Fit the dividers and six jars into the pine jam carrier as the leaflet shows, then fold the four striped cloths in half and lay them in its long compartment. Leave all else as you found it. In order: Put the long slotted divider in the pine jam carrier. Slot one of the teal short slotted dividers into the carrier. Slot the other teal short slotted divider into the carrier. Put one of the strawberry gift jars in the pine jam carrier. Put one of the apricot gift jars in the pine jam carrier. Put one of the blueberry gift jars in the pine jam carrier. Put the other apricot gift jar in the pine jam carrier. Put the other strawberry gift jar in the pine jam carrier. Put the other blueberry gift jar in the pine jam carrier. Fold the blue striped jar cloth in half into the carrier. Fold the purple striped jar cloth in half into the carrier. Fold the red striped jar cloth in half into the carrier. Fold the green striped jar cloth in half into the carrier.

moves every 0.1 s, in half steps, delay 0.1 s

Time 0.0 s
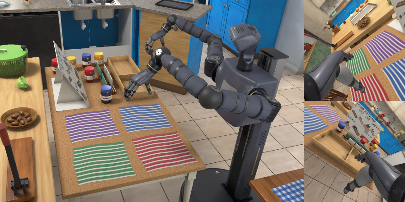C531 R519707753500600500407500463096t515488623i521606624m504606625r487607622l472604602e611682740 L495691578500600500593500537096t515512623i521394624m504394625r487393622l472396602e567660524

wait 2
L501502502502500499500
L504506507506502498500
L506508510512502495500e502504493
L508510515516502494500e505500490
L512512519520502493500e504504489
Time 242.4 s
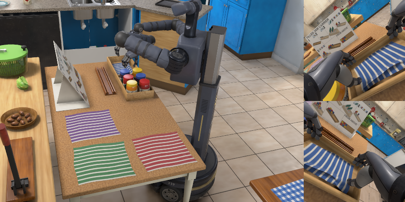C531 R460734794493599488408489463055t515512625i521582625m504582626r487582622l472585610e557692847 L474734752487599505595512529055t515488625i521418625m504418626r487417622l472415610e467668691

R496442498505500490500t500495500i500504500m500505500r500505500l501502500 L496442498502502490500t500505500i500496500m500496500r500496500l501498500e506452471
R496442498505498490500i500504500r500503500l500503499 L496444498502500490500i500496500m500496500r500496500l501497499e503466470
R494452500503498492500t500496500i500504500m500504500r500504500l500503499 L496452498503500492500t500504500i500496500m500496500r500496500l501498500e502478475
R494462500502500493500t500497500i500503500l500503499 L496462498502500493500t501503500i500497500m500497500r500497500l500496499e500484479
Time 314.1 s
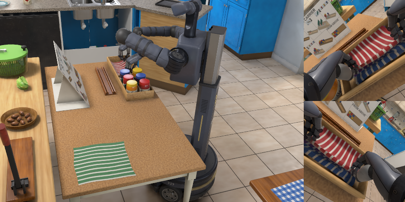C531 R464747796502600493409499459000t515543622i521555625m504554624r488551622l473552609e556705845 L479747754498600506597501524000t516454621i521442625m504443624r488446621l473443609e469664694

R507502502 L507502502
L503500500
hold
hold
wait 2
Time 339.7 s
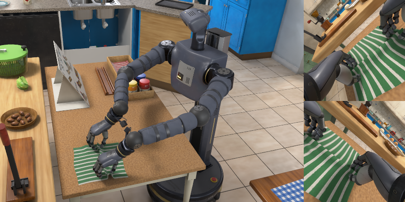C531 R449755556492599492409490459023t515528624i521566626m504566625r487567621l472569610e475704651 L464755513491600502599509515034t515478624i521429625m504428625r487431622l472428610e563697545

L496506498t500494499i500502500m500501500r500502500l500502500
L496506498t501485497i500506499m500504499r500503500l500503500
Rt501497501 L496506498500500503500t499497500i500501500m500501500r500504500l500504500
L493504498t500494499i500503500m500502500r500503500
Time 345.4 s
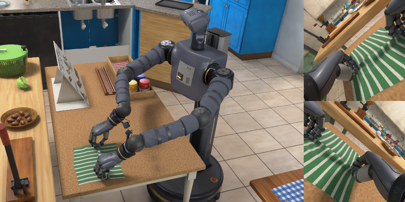C531 R449756556486598490410483460000t515545621i520557625m504556623r487554622l473556609e474705652 L462756512482598501597518515000t516455621i521442624m504443623r487442622l473440609e566699544

Rt501505498i500491497 Lt502488495r500502500
Rt501503499m500499500l500499500 Lt501490496i500509497l500502500
Rt501501500i499493498r500499500l500499500 Lt501493498i499508498m500501500r500502500
Rt501504499i499492498m500498500 Lt501494498i499507498
Lr500501500l500501500
Rt501506498i500491497r500499500l500499500 Li500508498r500501500
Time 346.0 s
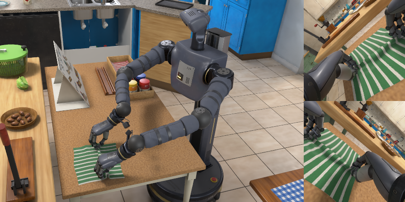C531 R449756556485598489410482460000t515543622i521556626m504555624r487552622l472554609e474705653 L462756512482598501597518515000t516454621i521442625m504444624r487446622l473443609e566699544

Rm500498499 L500500500t501494498l500501500
R502500499r500499500 L500498500
R502498499 Lm500501500r500501500l500501500
R500494500 L500496500
R500492500 L500494500m500502500
R500492500 L501490502t500493497
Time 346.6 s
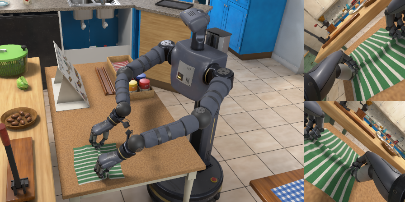C531 R449755556485598489410482460000t516543622i522556626m504555624r487551622l472553609e474705652 L462755512482598501597518515000t516455622i522443625m504444624r487447622l472445609e566699544

R501490502 L501488502
R501486502 L500486500l500501500
R500484500 L500484500
R500482500 L501482502
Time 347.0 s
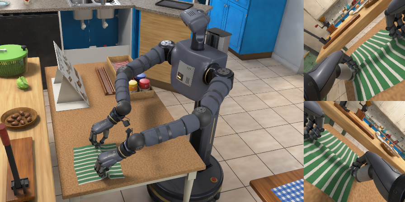C531 R449753556485598489410482460000t516543622i522556626m504555624r487551622l472553609e473704653 L462753512482598501597518515000t516455622i522443625m504445624r487447622l472445609e566697544

R502482499 L501482502
R501482502 L501482502
R501484502 L500484500
R500486500 L500486500
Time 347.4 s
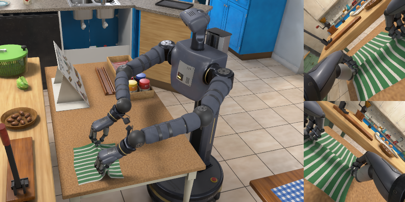C531 R450749556485598489410482460000t516543622i522556626m504555624r487551622l472553609e473702653 L462749512482598501597518515000t516455622i522443625m504445624r487447622l472446609e567695543

R502488499 L501488502
L501492502
R501496502
hold
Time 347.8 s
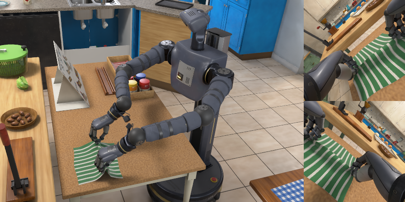C531 R450747556485598489410482460000t516543622i522556626m504555624r487551622l472553609e473701653 L462747512482598501597518515000t516455622i522443625m504445624r487447622l472446609e568694543

hold
R500496500 L500496500
R500490500502500499500 L501490502500500497500
R503480500502500496500e499482496 L504478502502500496500
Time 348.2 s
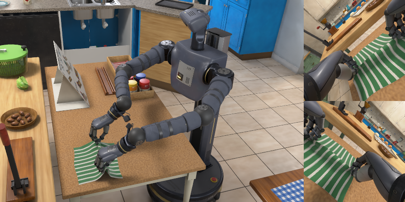C531 R450747556485598489410482460000t516543622i522556626m504555624r487551622l472553609e472701653 L462747513482598501597518515000t516455622i522443625m504445624r487447622l472446609e568694543

R506472500500502494500 L504468502503500495500
R508462503502504493500 L508458501503498492500
R510454502502504490500 L510450502502498490500
R510450502502502490500 L510444502504498489500e493460504
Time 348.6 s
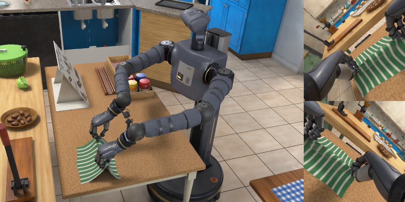C531 R451741556489599491409486461000t516543622i522556626m504555624r487551622l472553609e472697652 L463741513486599503598513516000t516455622i522443625m504445624r487447622l472446609e567690543

R510450502502502490500 L510444502504498489500e488460505
R508450501502504490500e503462495 L508446503504498489500e491462508
R510452502502504490500e502456493 L511450506505498490500
R510452505501502492500e500460500 L513452512503498492500
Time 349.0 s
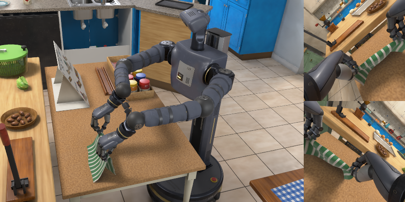C531 R453731557496600492407494463000t516543622i522556626m504555624r487551622l472553609e473691651 L466729513494600505598505518000t516455622i522443625m504445624r487447622l472446609e566682544

R512458514502500493500 L517460522502496493500
R511464525502498496500 L519468534500496497500
R511472533500496497500 L521476542500494500500
R513474539500494497500 L523476544500494500500
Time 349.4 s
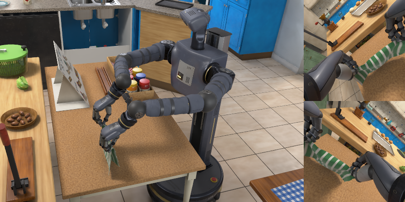C531 R456721559501600493407499463000t516543622i522556626m504555624r487551622l472553609e471685652 L469720518498600506598501520000t516455622i522443625m504445624r487447622l472446609e569675543

R513474542502494499500 L523476547502494499500
R514476543500494500500 L523478547502494499500
R514476543500494500500 L524478545500494500500
R513478542500492500500e476490540 L523476544500494500500
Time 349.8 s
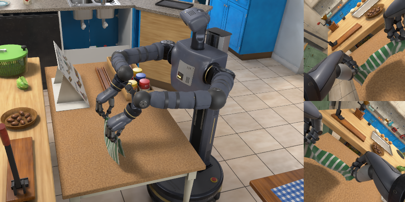C531 R459716568502600493409499459000t516543622i522556626m504555624r487551622l472553609e465684660 L474715528498600506597500525000t516455622i522443625m504445624r487447622l472446609e578671541

R513478542500492500500e479486537 L521476545500494500500e527478500
R514476543502494499500 L524478545500494500500e525474502
R516474542502494499500 L523476547502494499500
R516476542500492500500 L523478544502492499500
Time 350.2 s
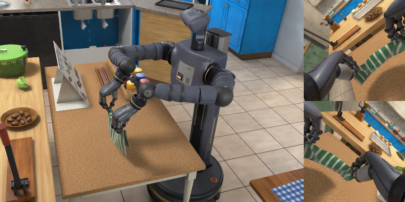C531 R461711577502600493411499455000t516543622i522556626m504555624r487551622l472553609e461681668 L479710537497600506595501530000t516455622i522443625m504445624r487447622l472446609e584666540

R513478542500492500500 L523478544500494500500
R511478543502494499500 L523478544500494500500
R513476542502494499500 L523476547500494500500
R516476542500494500500 L523476547500494500500
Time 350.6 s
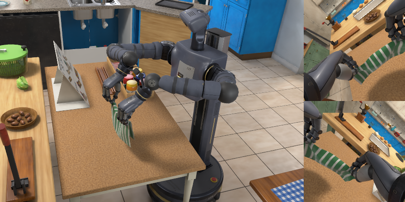C531 R464706587503600493413499450000t516543622i522556626m504555624r487551622l472553609e457680676 L484706547497600506594501535000t516455622i522443625m504445624r487447622l472446609e588662541

R516476542500492500500 L524478545502494499500e514476507
R513476542500492500500 L523478544502494499500e512474508
R513478542502494499500 L521476545500494500500
R514478543502494499500 L521478545500494500500
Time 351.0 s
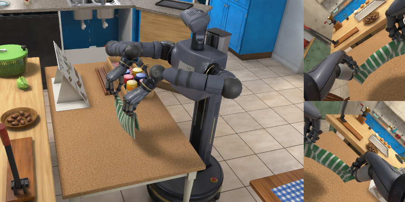C531 R468701596503600493416499446000t516543622i522556626m504555624r487551622l472553609e455679683 L489701557497600506592501539000t516455622i522443625m504445624r487447622l472446609e591657542

R513478542500494500500 L523478544500494500500
R512480535500494500500 L520480538500494500500
R510484526502494499500 L515484529502496499500
R506490519 L509490519502498499500
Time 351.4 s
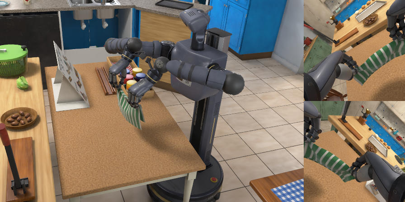C531 R470696604503600493419499442000t516543622i522556626m504555624r487551622l472553609e453677689 L493696566496600506590501543000t516455622i522443625m504445624r487447622l472446609e593653543

R504494510 L505496512
R501496504
L501498502
R500500500
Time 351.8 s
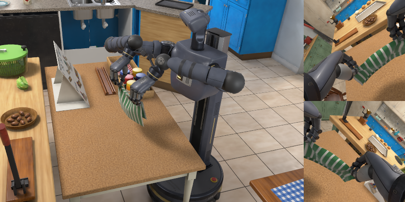C531 R471695607504600494419500441000t516543622i522556626m504555624r487551622l472553609e453677691 L495695569496600506590501544000t516455622i522443625m504445624r487447622l472446609e593652544

hold
hold
B500500498
B500500494
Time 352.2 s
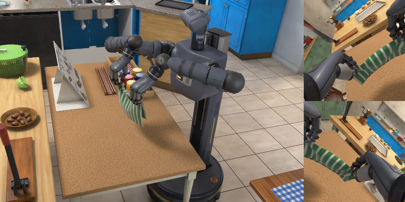C531 R471695607504600494419500441000t516543622i522556626m504555624r487551622l472553609e453677691 L495695569496600506590500544000t516455622i522443625m504445624r487447622l472446609e593652544

B500500486
B500500476
B500500467
R498500504 L497500503 B500500460
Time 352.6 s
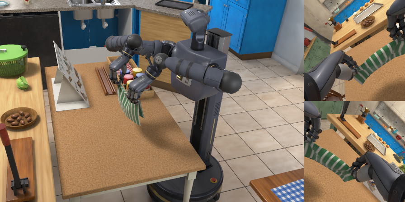C531 R469695611504600494417500444000t516543622i522556626m504555624r487551622l472553609e454677695 L491695572497600506591501541000t516455622i522443625m504445624r487447622l472446609e588652543

B500500453
B500500446
L500500503 B500500440
B500500435
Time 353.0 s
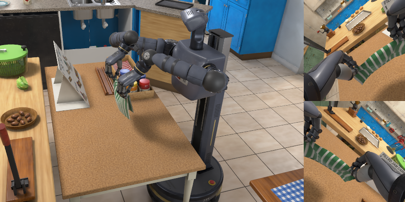C531 R461695627503600494410500456000t516543622i522556626m504555624r487551622l472553609e458677713 L478695585498600507596500528000t516455622i522443625m504445624r487447622l472446609e570652544

B500500430
R500500503 B500500425
B500500421
B500500419
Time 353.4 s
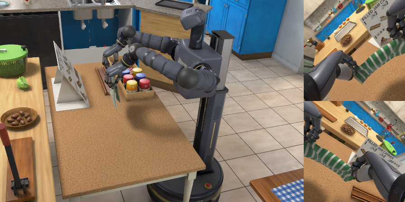C531 R455695653502600493403500475000t516543622i522556626m504555624r487551622l472553609e469677738 L462695609499600507600500507000t516455622i522443625m504445624r487447622l472446609e543652549

B500500417
B500500416
B500500416
B500500417
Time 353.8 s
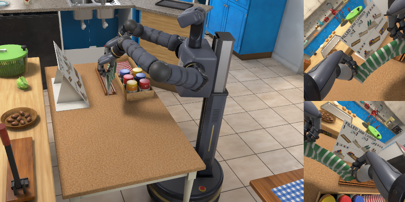C531 R454695685500600493400500500000t516543622i522556626m504555624r487551622l472553609e488677764 L450695640501600507598500483000t516455622i522443625m504445624r487447622l472446609e514652562

B500500419
B500500422
B500500426
R502498499501500502500t501507498 B500500430
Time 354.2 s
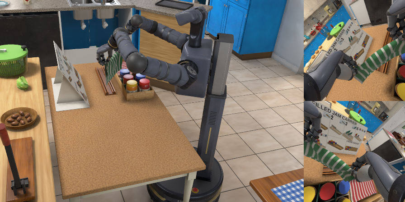C531 R460695716498600493403500524000t516543622i522556626m504555624r487551622l472553609e513677783 L446695673503600507591500459000t516455622i522443625m504445624r487447622l472446609e489652582

B500500435
B500500441
R499500498i499491497r500499500l500499500 B500500448
B500500455
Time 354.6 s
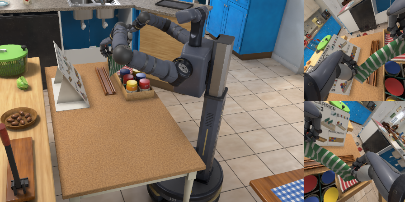C531 R471695739496600494409499542000t516544622i522556626m504555624r487551622l472553609e536677795 L448695700504600506582500442000t516455622i522443625m504445624r487447622l472446609e473652602

B500500462
Rm500498499 L500500497 B500500470
B500500479
Rt501508497 B500500487
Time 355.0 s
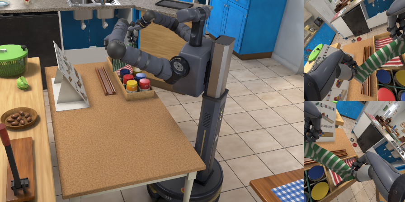C531 R480695751496600495415499553000t515543622i522556626m504555624r487550622l472552609e551677799 L453695716504600505574500433000t516455622i522443625m504445624r487447622l472446609e466652615

R499500496 L499498496
L497498497500498500500
L499500498
hold
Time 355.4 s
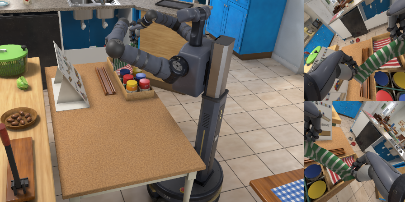C531 R481695753496600495416499555000t515543622i522556626m504554624r487550622l472552609e553677800 L453695718505600505573500432000t516455622i522443625m504445624r487447622l472446609e464652617

hold
hold
hold
hold
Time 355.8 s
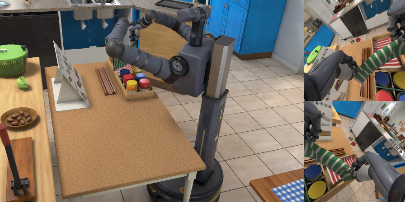C531 R481695753496600495416499555000t515543622i522556626m504554624r487550622l472552609e553677800 L453695718504600505573500432000t516455622i522443625m504445624r487447622l472446609e464652617

hold
hold
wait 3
R500500503500498500500 L501500502500498500500
R498500507500496500500 L504500505500496500500
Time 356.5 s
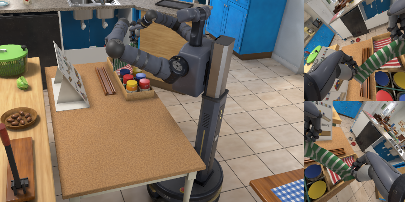C531 R481695753496600495416499555000t515543622i522556626m504554624r487550622l472552609e553677800 L453695718505600505573500432000t516455622i522443625m504445624r487447622l472446609e464652617

R498502513500494500500 L508500509500494500500
R499502520500492500500 L510502515500492500500
R497502527500488500500 L514502519500488500500
R494502532500484500500 L518502524500484500500
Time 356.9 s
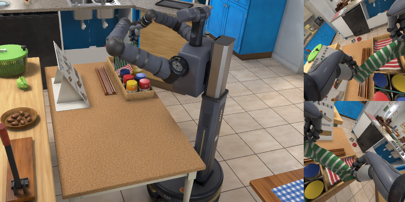C531 R481695756496600495413499550000t515543622i522556626m504554624r487550622l472552609e555678801 L455695720504600506577500436000t516455622i522443625m504445624r487447622l472446609e464651620

R492504534500482500500 L520502525500482500500
R492504534500482500500 L518502527500482500500
R493502535500484500500 L517504525500482500500
R493502535498484501500 L518504524500484500500
